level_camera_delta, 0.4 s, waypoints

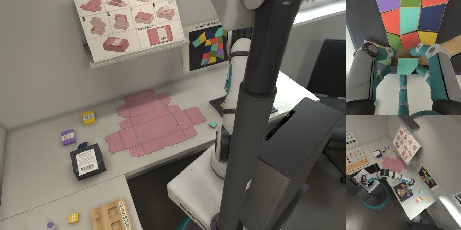R 312 849 1069, 17 98 -12, -80 21 57, 56, tips 0 -35 146, 34 -11 147, 21 29 147, -21 29 147, -34 -11 147. Base. Camera 1688, -4 68 73, 100 6 0

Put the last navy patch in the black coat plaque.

R519500489500500500501t500500500i500500500m500500500r500500500l500500500
